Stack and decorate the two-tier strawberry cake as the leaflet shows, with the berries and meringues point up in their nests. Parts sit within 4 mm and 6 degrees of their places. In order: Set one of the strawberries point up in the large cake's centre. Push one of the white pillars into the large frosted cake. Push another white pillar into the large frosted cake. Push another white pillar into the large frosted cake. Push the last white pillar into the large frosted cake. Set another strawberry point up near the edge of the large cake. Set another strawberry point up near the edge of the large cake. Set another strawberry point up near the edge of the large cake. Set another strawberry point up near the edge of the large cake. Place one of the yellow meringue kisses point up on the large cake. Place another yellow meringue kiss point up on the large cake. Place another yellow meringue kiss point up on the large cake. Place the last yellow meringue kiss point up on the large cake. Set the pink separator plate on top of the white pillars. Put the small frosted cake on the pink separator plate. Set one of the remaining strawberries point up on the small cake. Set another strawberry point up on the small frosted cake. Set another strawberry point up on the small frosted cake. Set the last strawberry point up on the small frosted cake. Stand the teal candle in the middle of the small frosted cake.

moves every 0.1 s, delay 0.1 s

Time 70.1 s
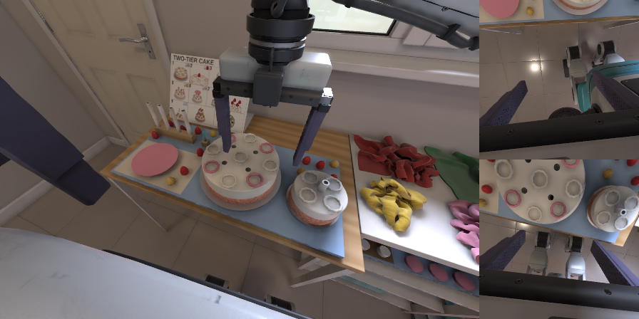C548 R511560307500600500597500474128e579510281 L449535275500600500597500474128e381487249

hold
R500497500 L500497500
R500490500e500491500 L500490500e500491500
R500482500e500482500 L500482500e500482500
R500477500e500477500 L500477500e500477500
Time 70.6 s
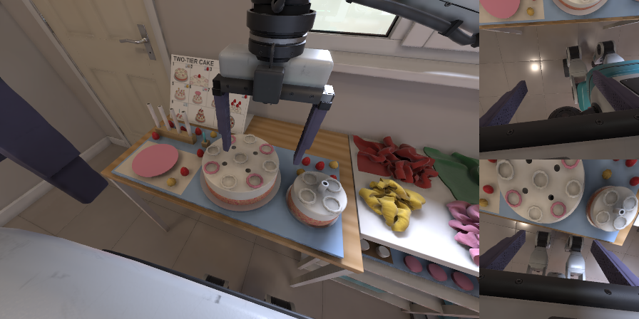C548 R511559307500600500597500474128e579511281 L449535275500600500597500474128e382488249

R500477500e500477500 L500477500e500478500
R500479500e500479500 L500479500e500479500
R500486500e501483501 L500486500e499482501
R500494500 L500494500
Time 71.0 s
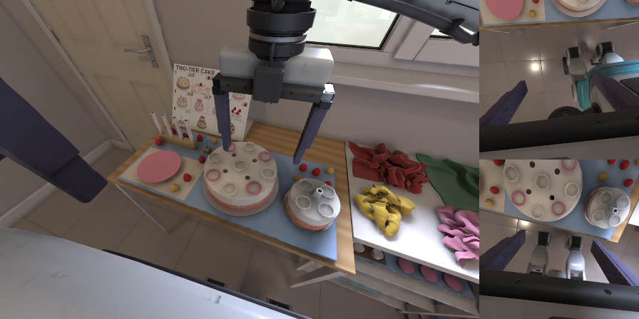C548 R511560307500600500597500474128e579510281 L449535275500600500597500474128e382487249

hold
hold
hold
hold
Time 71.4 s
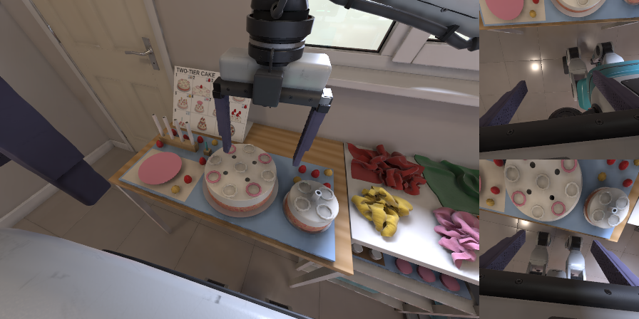C548 R511560307500600500597500474128e579510281 L449535275500600500597500474128e381487249

B500500501
B501500506
B502500515
B503500525
B504500535
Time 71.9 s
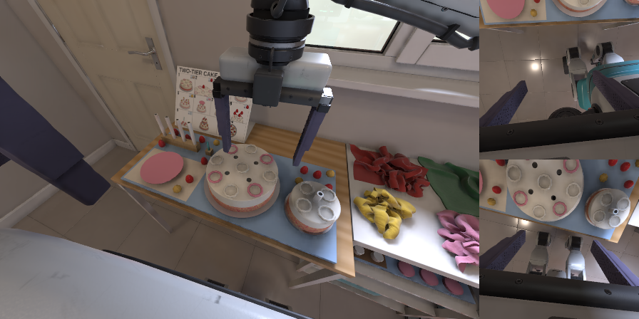C548 R511560307500600500597500474128e578510282 L449535275500600500597500474128e381487248

R499500500 B506500544
B507500552
L499500500 B508501559
B508501566
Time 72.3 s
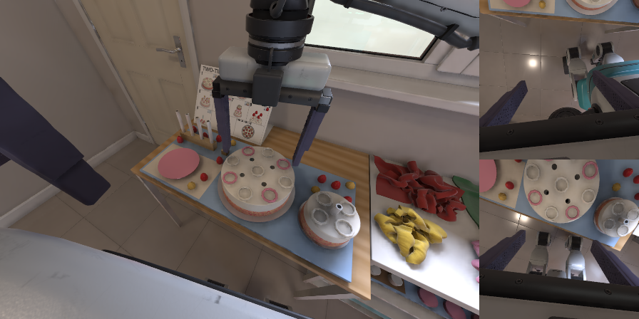C548 R510560307500600500597500474128e579510281 L449535275500600500597500474128e381487249

B509501571
B509500575
R500500500 B510500578
B510501580
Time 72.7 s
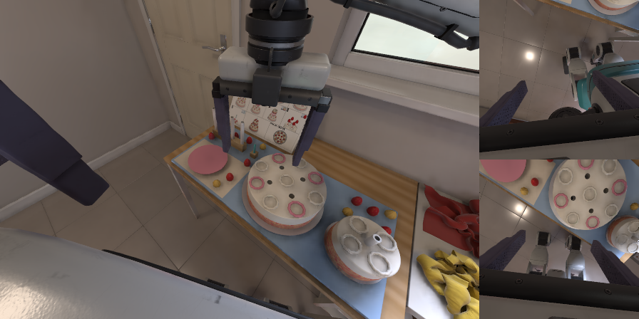C548 R510560307500600500597500474128e577510284 L449535275501600500597500474128e380487246

B510501580
R499500500 B510501579
L500500499 B510501576
B509501573
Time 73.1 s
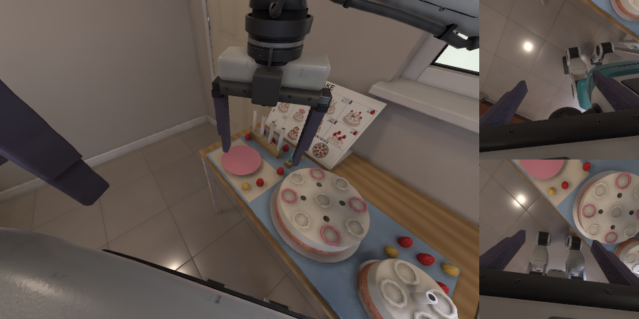C548 R510560307500600500597500474128e577510284 L449535275501600500597500474128e380487246

B509500568
B508500562
R501500500 L501500500 B507500555
B506500547
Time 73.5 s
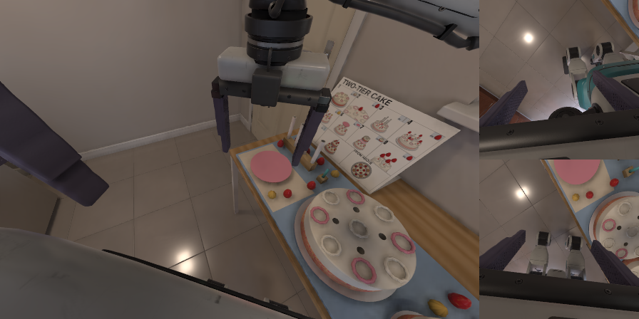C548 R510560307500600500597500474128e577510283 L449535275501600500597500474128e381487247

B505500538
R501500500 B504501529
B502500519
B501500509
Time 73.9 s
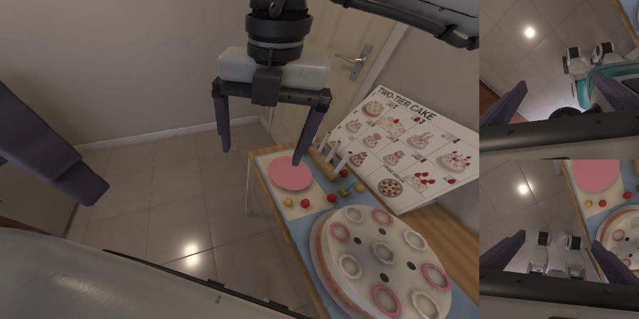C548 R510560307500600500597500474128e579510282 L449536275501600500597500474128e381487248

R501500499 L501500500 B500500499
B500500490
B501500480
B502500471
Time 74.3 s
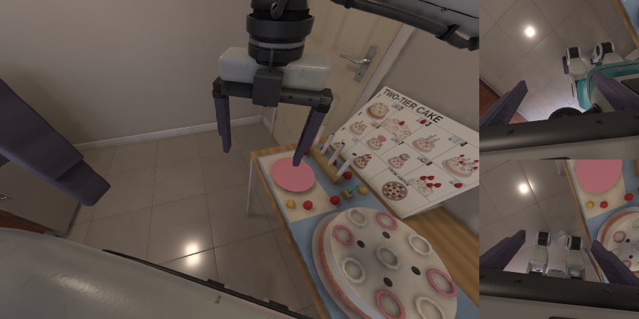C548 R511560307500600500597500474128e580510280 L449536275501600500597500474128e382487250

R501500500 L501499501 B502500462
B502500453
L501500500 B503500446
R501500500 B503500439
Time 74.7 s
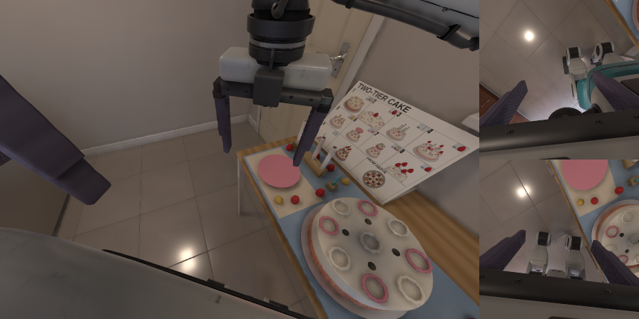C548 R511560307500600500597500474128e581510280 L450535275500600500597500474128e382487252

B504500433
B504500428
B504499425
B504499422
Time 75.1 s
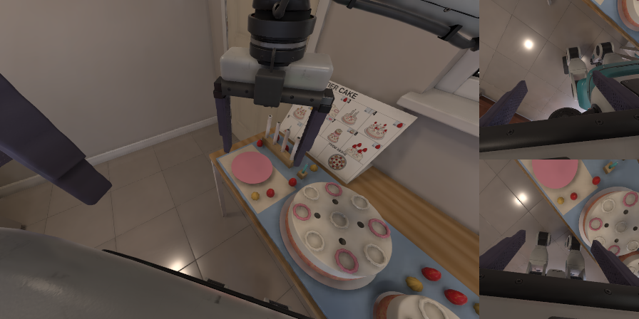C548 R511560307500600500597500474128e582510279 L450536275500600500597500474128e383487252

B504500420
B504500419
B504500420
B504500422
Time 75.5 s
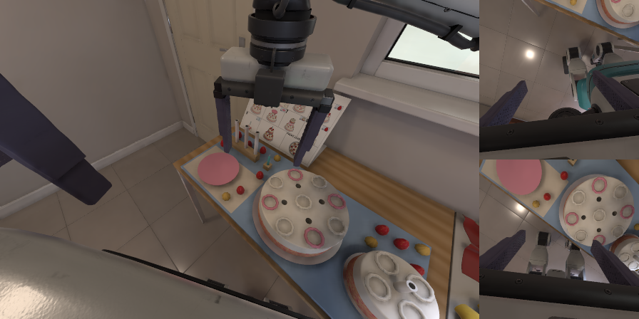C548 R511560307500600500597500474128e582510279 L450536275500600500597500474128e383487252

B503499424
L500500500 B503499428
B503500433
B503500439
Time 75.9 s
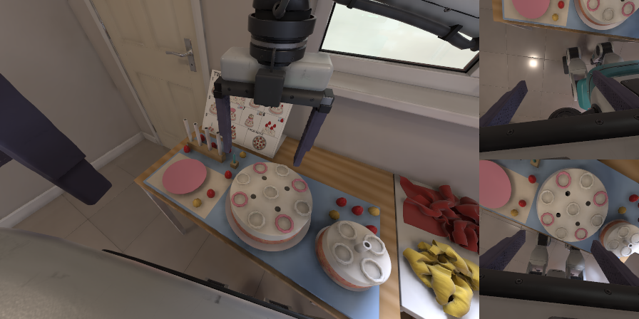C548 R511560307500600500597500474128e580510281 L450536275500600500597500474128e382487249

B503500445
B503500453
B502500461
L499500500 B501500470
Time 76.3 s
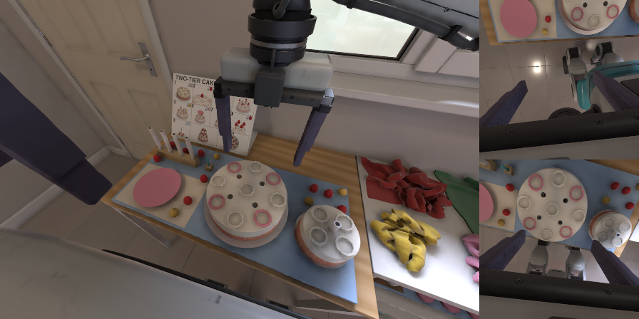C548 R511560307500600500597500474128e580510280 L450535275500600500597500474128e382487250

R499500500 B501500479
B501500489
R499500501 L499500500
hold
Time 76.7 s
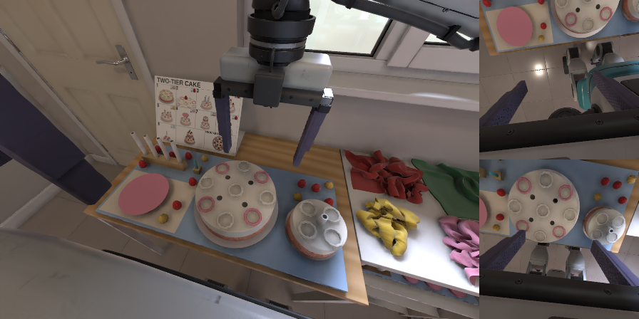C548 R511560307500600500597500474128e579510281 L450535275500600500597500474128e381487249

hold
hold
hold
hold
L499500502500500499500
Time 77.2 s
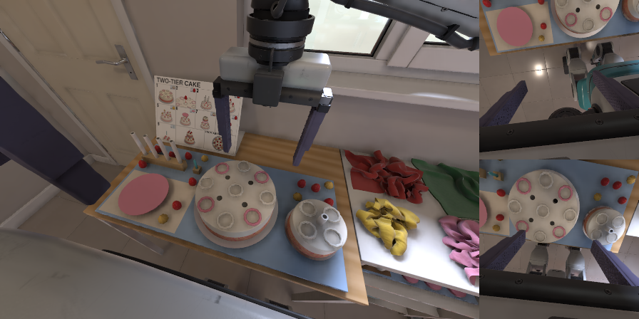C548 R511560307500600500597500474128e579510281 L449535275500600500597500474128e381487249

L498499506501499498500
L496498510502498497500e495506497
L495498514502497495500e493509496
L493498518503497494500e490513497
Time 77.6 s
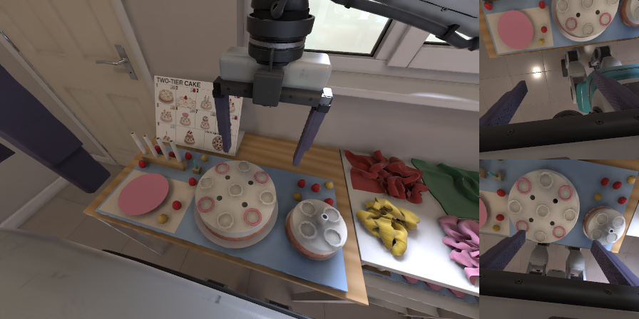C548 R511560307500600500597500474128e579510281 L448535280505600502597495477128e379490248

L490498523504496493500e488517498
L487499526504495492500e486521499
L485500529504495491500e486524500
L483503532504495491500e486526501
